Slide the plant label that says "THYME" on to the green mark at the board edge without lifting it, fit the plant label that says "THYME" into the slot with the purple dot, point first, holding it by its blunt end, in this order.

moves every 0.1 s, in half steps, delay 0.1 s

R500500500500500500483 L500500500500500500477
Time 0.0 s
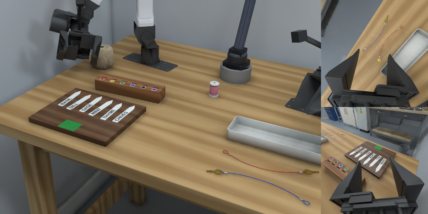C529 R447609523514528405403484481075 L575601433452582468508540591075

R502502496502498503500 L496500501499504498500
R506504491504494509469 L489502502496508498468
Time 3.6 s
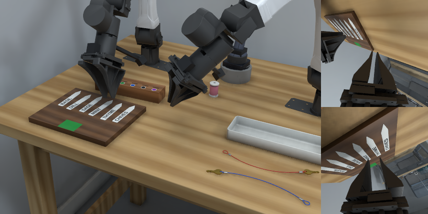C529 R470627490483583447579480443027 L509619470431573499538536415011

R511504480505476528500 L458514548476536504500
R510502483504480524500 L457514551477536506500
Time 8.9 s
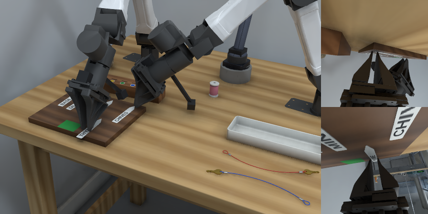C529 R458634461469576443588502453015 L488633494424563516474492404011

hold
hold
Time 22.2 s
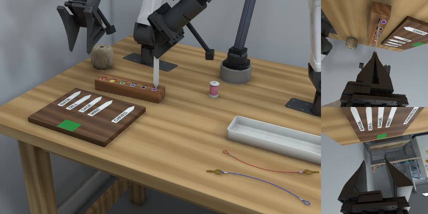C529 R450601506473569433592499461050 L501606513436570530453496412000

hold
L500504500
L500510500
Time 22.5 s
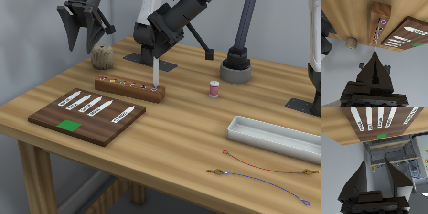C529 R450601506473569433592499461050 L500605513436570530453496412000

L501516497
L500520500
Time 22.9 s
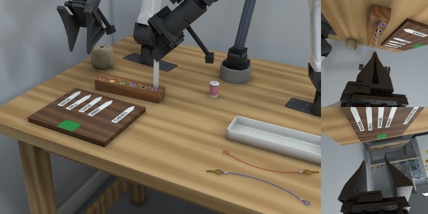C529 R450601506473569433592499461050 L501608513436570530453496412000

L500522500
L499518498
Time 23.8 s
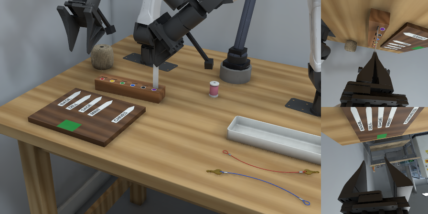C529 R450601506473569433592499461050 L500612513435570530453495412000

L503512498
hold
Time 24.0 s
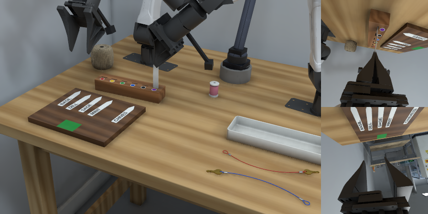C529 R450601506473569433592499461050 L500612513435569530453495412000

hold
L504512502501500497513
hold
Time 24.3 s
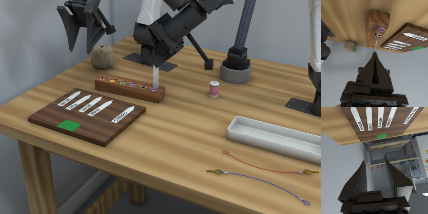C529 R450601506473569433592499461050 L500612513435569530454495412000

L503510498499500498500
hold
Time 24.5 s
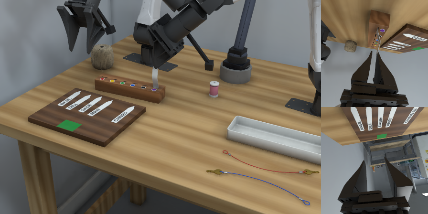C529 R450601506473569433592499461050 L501612513435569530454495412013

L504506495
L507504495
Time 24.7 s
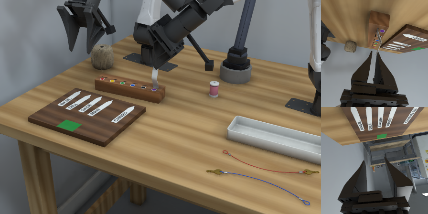C529 R450601506473569433592499461050 L501613513435570530453495412013

L514502495
L525500490
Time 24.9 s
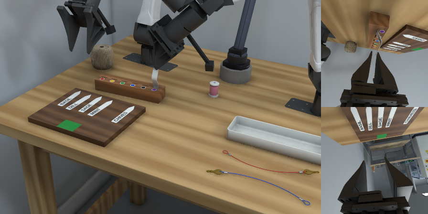C529 R449601506472569433592499461050 L501613513435570530454495412013

L533498485501500497513
L541496482
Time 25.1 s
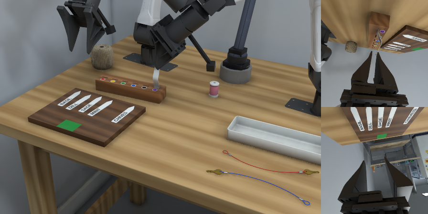C529 R450601506473569433592499461050 L502612512434569531453495412013

L544484479499500498515
L552468477
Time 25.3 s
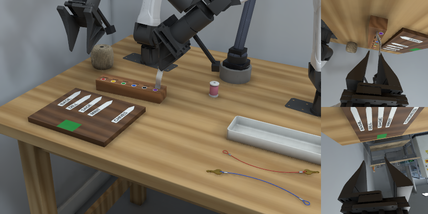C529 R449601506472569433592499461050 L506612511435570531453495412026

L551460475500500500500
L541464479
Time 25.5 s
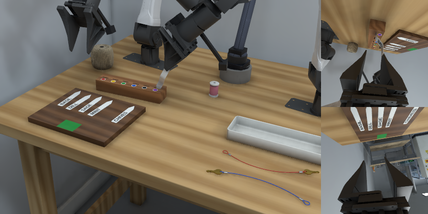C529 R450601506473569433592499461050 L509611509436570530453495412040

L528478488
L517492496
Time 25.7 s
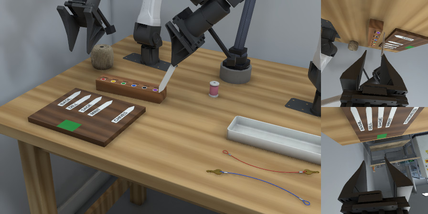C529 R449601506472569433592499461050 L515605506435570530453495412040

R496500501
hold
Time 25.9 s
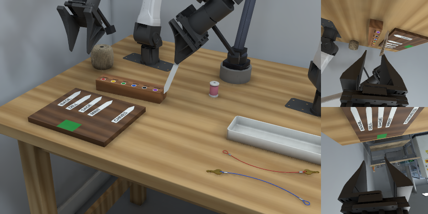C529 R450601506473569433592499461050 L516604506435570530453495412040

hold
hold
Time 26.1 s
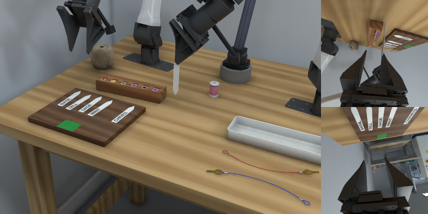C529 R449602506472569433592499461050 L516604506435570530453495412040

hold
hold
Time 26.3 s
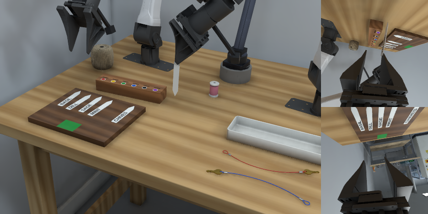C529 R449602506472569433592499461050 L516604506435570530453495412040

hold
hold
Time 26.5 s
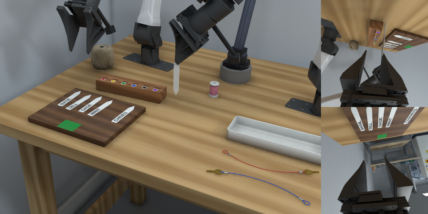C529 R449602506472569433592499461050 L516604506435570530453495412040

hold
hold
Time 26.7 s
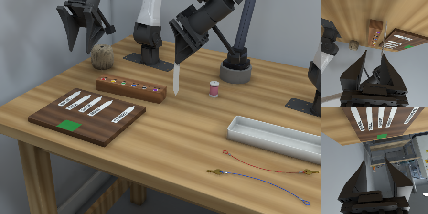C529 R449602506472569433592499461050 L516604506435570530453495412040

L503500498500500500460
hold
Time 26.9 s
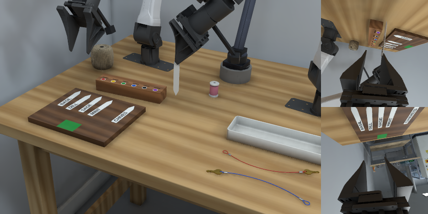C529 R449602506472569433592499461050 L516604506435570530453495412040

hold
hold
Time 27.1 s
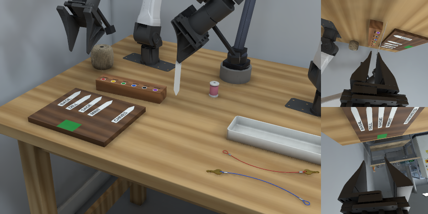C529 R449602506472569433592499461050 L516605506435570530453495412004

R498500501503500501480 L502498499
R507508510504500499500 L495494503
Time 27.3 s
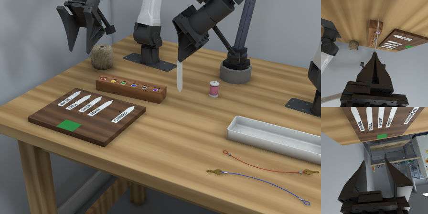C529 R449602506472569433592499461050 L516605506435570530453495412000

R517520522508502497466 L483488507
R535538541514504495500 L465484512
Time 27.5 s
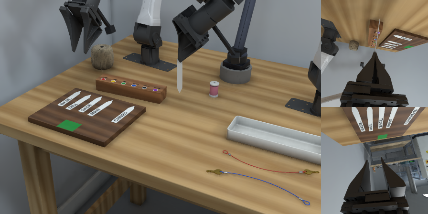C529 R450602507473570434592499461030 L516604506436570531453495412000

R551552557518504495500 L451486521501500502500
R557560565522504493500 L449496525501500502500
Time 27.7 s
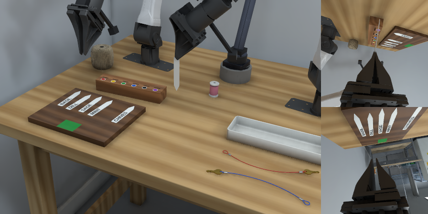C529 R451604509473572436592499460009 L514603507435570530453495412000

R554562565522504493500 L451504524501500502500
R543564553517504493500 L459510521
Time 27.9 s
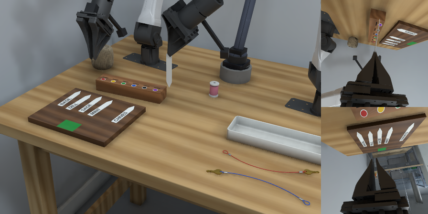C529 R458611516474578443591500458009 L508602510435569531453495412000

R532562539512504497500 L467510515
R517550522506502498500 L478506510
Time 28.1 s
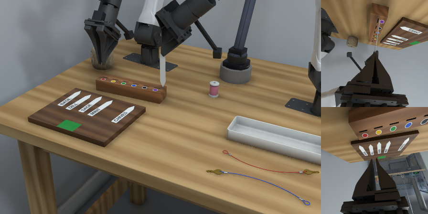C529 R463617522475582448590500457009 L504603512435569531453495412000

R506534508
R501518502 L492498503
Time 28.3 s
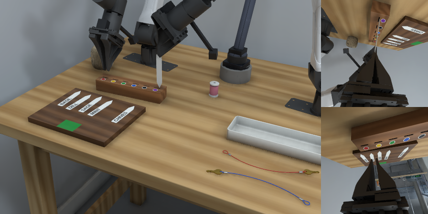C529 R465623524475583450590501457009 L502604513435569531453495412000

hold
hold
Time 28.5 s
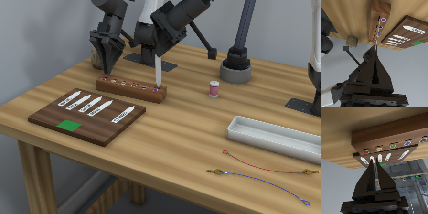C529 R465624524475583450590501457009 L502604513435569531453495412000

hold
R502512506 L496500501502498503500
R504520509501500502500 L496500501505498507500
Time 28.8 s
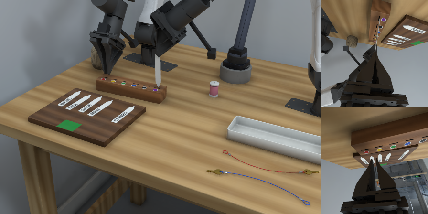C529 R465625524475583450590501457009 L502604513435569531453495412000

R505524511 L498500504503500508500
R502524506
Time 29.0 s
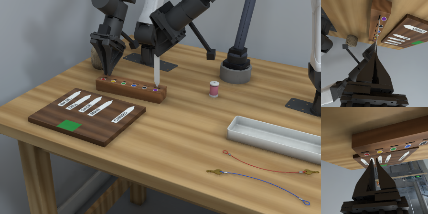C529 R465627525475583451590501457009 L501604513433567531454496411000

R502524503 L499496498
R502524506
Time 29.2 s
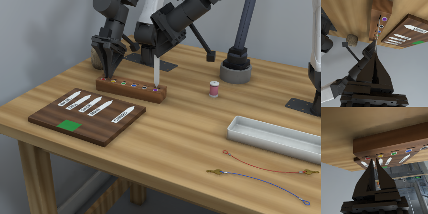C529 R466629526475583451590501457009 L501604513432566532454495411000

R505526511
R509530516
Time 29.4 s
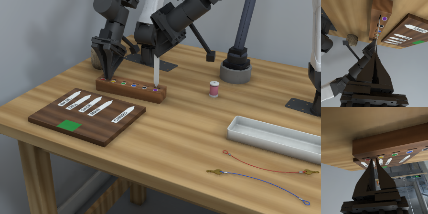C529 R465629525474582449590501456009 L501604513432566532454495411000

hold
hold
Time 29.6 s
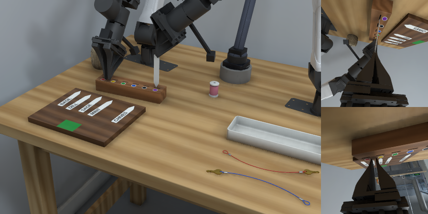C529 R465629524473580447590502457009 L501604513432566532454495411000

hold
L502500499
L502504499
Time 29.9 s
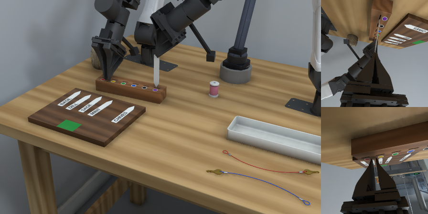C529 R465630524473580446590502457009 L501604513432566532454495411000

L502508499
L502508499
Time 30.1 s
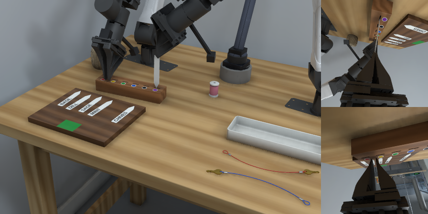C529 R465630524473580446590502457009 L501605513432566532454495411000

hold
hold
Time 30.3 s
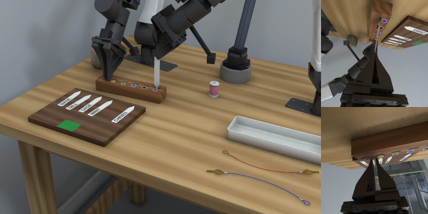C529 R465630524473580446590502457009 L501606513432566532454495411000

hold
L500502500
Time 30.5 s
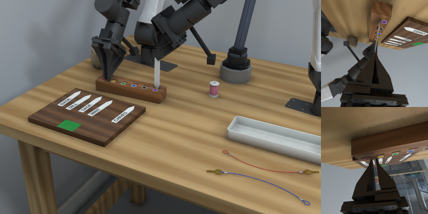C529 R465630524473580446590502457009 L501606513432566532454495411000

L500506500
L499512496
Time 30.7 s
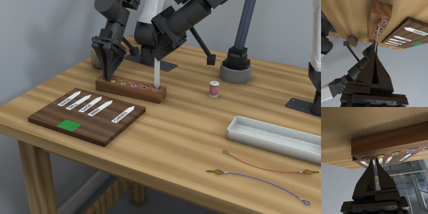C529 R465630524473580446590502457009 L501607513432566532454495411000

L501516497
L500520500
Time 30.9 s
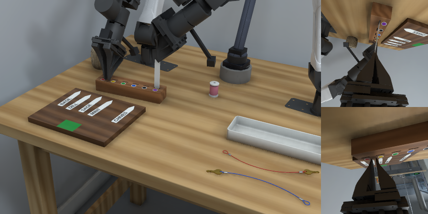C529 R465630524473580446590502457009 L501608513432566532454495411000

L501522497
L499520496
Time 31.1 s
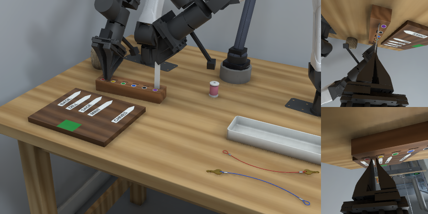C529 R465630524473580446590502457009 L502610513432566532454495411000

L500518500
hold
